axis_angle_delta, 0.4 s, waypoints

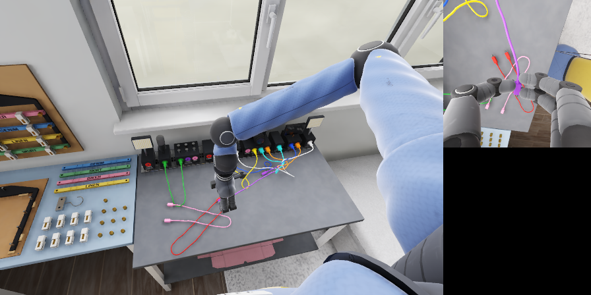R 526 -111 167, 0 -1 -100, -100 -4 0, 5, tips 0 -14 157, 15 12 158, -15 15 160. Base. Head -16 49. Camera 133 40 961, 63 -21 -75, -28 -96 4

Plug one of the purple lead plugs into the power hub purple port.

position: 0.3 4.9 1.0; rotation: 0.09 -0.04 -0.99 3.2; gripper: 0.0; thumb: 0.0 1.6 -1.0; index: 0.0 -1.3 -0.7; middle: 0.0 -1.7 -0.9
base: 0.0 0.0 0.0
